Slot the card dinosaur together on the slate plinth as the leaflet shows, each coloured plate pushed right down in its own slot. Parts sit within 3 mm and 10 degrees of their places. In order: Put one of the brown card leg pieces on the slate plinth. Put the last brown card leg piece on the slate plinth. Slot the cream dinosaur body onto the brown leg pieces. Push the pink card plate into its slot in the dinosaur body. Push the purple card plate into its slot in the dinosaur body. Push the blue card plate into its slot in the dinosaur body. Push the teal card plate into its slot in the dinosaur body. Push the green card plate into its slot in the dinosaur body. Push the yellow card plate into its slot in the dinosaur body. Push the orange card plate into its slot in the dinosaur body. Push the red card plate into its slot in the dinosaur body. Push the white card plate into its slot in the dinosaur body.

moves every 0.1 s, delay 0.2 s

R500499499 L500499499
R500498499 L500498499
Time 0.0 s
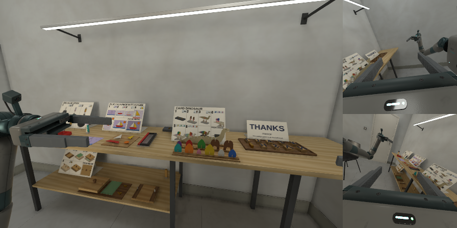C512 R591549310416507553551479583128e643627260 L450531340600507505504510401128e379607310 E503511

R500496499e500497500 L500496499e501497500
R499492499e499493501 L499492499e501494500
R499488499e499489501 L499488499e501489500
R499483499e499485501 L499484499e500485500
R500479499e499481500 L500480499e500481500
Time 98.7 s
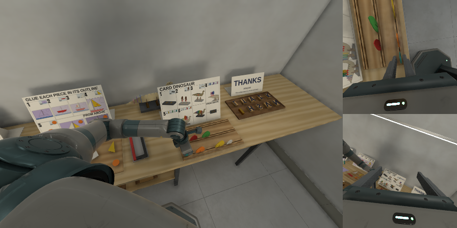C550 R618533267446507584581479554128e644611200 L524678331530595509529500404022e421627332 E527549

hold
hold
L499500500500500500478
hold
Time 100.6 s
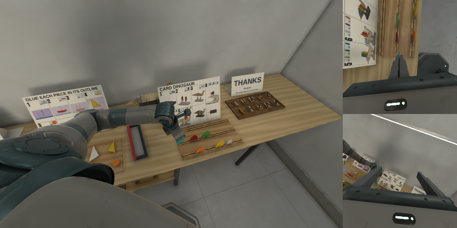C550 R618533267446507584581479554128e644612200 L510662344527595515550500413002e409616336 E527549

L445479548500474500500
L446479548501474501500
L447479548501474501500
L449480547501474501500
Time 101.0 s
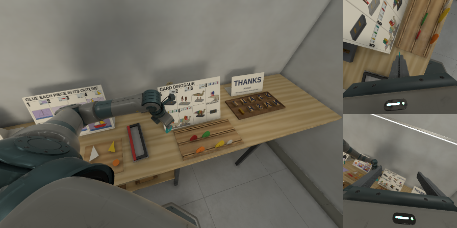C550 R618533267446507584581479554128e645612200 L493655360522595522573499431002e396608335 E527549

L452481546500474500500
L456483544500474500500
L459485543500474500500
L460486545501475500500
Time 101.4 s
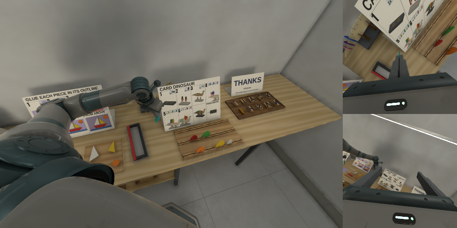C550 R618533267446507584581479554128e645612200 L477649375514595527589500455002e387599334 E527549

L461486550501476501500
L462487556501477501500
L465489562501478500500
L470492566501477500500
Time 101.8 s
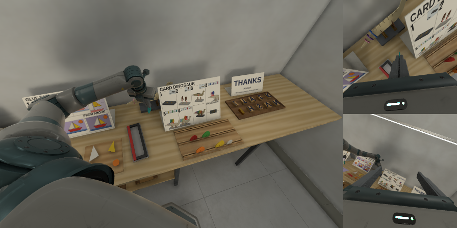C550 R618533267446507584581479554128e645612200 L464645389506595530598499482002e384595334 E527549

L476495567501476500500
L482498561501475501500
L487502552501475501500
L490507545501482501500
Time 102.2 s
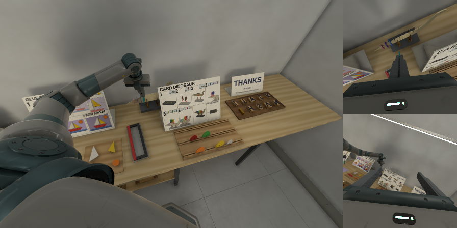C550 R618533267446507584581479554128e645612200 L454642410499595530600499507002e389594338 E527549

L492512538501489501500
L494514527
L496514515
L499510505
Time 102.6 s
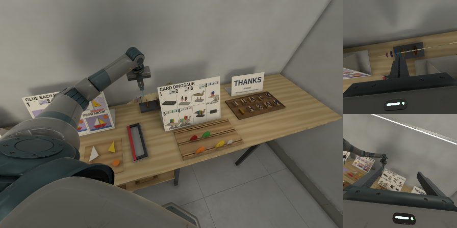C550 R618533267446507584581479554128e645611200 L449644426491595528596500529002e399595344 E527549

L500505501501500500500
hold
hold
hold
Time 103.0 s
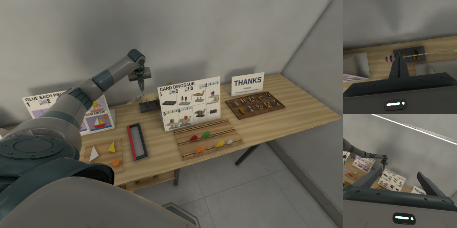C550 R618533267446507584581479554128e645612200 L449648430490595529595500531002e401597345 E527549

hold
hold
L500499498
hold
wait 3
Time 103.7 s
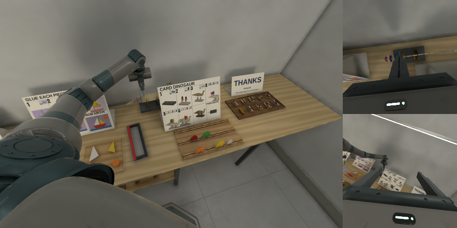C550 R618533267446507584581479554128e645612200 L449648430491595529595500531002e401597345 E527549

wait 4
L500500499
L500502499501499500500
L500505499
L500508499
L500511499
L500513499
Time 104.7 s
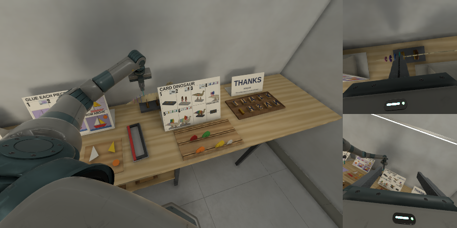C550 R618533267446507584581479554128e645612200 L449649430490595530595500531002e401597345 E527549

L500514499
L499514499
L499514499
L499514499
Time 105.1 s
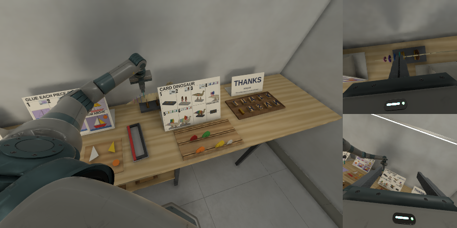C550 R618533267446507584581479554128e645612200 L449653430490595530595500532002e402599344 E527549

L500514499
L500513499
L500511499
L499508499
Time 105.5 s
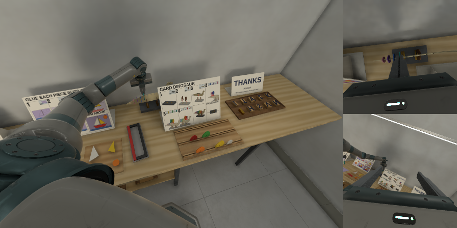C550 R618533267446507584581479554128e645612200 L449658430490595530595500532002e402600343 E527549

L499505499
hold
hold
hold
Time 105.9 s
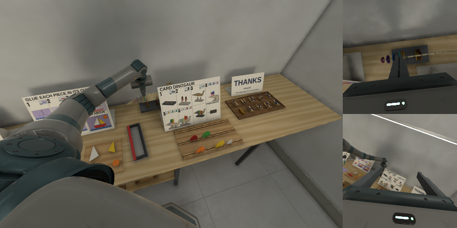C550 R618533267446507584581479554128e645612200 L449661430490595530595500532002e402602343 E527549

L500500499500500499514
L500500499500500499508
hold
L499499499500500500500
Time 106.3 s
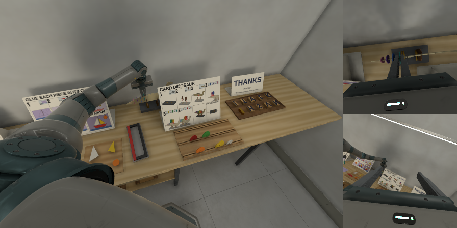C550 R618533267446507584581479554128e645612200 L449661430490595530595500532016e402602343 E527549

L499492499
L499479499
L503466493
L509458480
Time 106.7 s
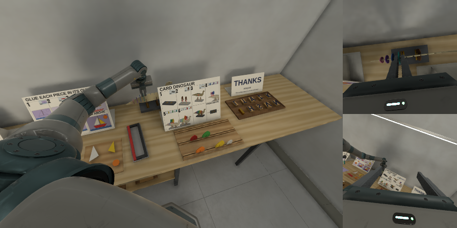C550 R618533267446507584581479554128e645612200 L449661430491595530595499532010e402602343 E527549

L515461469500504500500
L517473465500511500500
L520485461500518500504
L524494454500522500500
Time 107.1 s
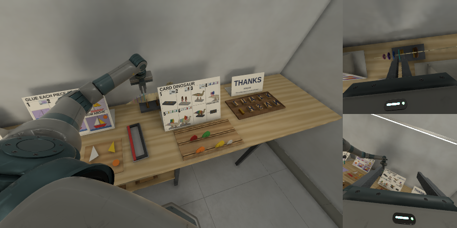C550 R618533267446507584581479554128e645612200 L452650425491595530595499531010e400598343 E527549

L529497446500524499500
L532499439500525499500
L535499436500525499500
L537500435500525499500
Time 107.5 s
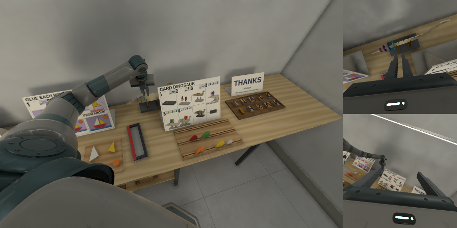C550 R618533267446507584581479554128e645612200 L459646412497595533600499510014e394597340 E527549

L540502437500525499500
L543503441500525499500
L547504446500525499500
L551504451501525499500
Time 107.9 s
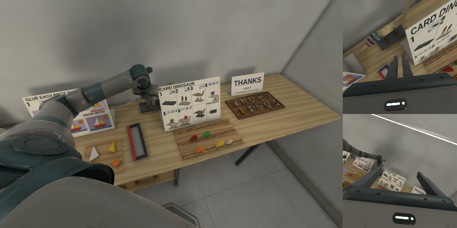C550 R618533267446507584581479554128e645612200 L471646392507594533598499483014e390599337 E527549

L554506457501525499500
L558507462501525499500
L561508468500525499500
L564509472500525499500
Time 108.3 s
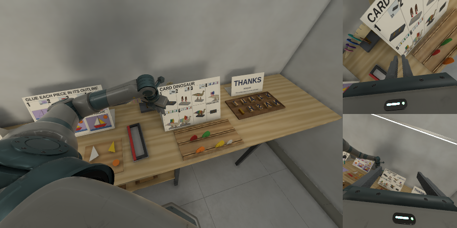C550 R618533267446507584581479554128e645612200 L487648376516594531590499456014e395604337 E527549

L567510478501525499505
L570511483501525499500
L571512488501524499503
L572512491501524499500
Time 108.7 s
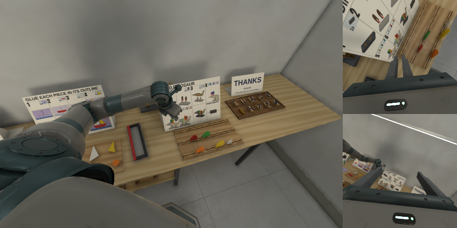C550 R618533267446507584581479554128e645612200 L507651367525593526574499433014e409610341 E527549

L570512492501524499500
L565512493501524499500
L558511493501523499500
L551511495501521499500
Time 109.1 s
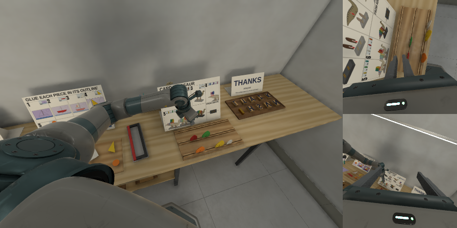C550 R618533267446507584581479554128e644611200 L530655364531593519554499416017e427614345 E527549

L543514495501516499505
L535518496
L525519497
L514517499
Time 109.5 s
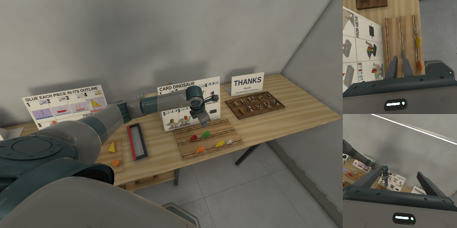C550 R618533267446507584581479554128e644611200 L548659363535593512532500405019e442615347 E527549

L505513499
L500509500
hold
hold
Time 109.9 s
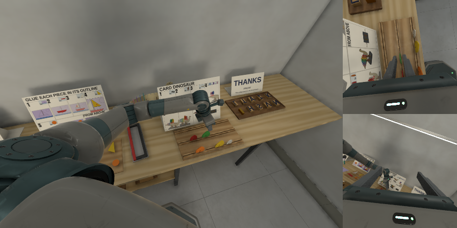C550 R617533267446507584581479554128e644611200 L555665362535593511529500404022e447617346 E527549

hold
hold
L499510500500501499500
L499520500
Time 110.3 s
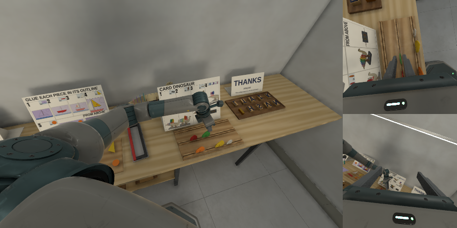C550 R617533267446507584581479554128e644611200 L555667362536593511529500404022e447617345 E527549

L498528500
L499528500
L499523499
L499517500501500500500
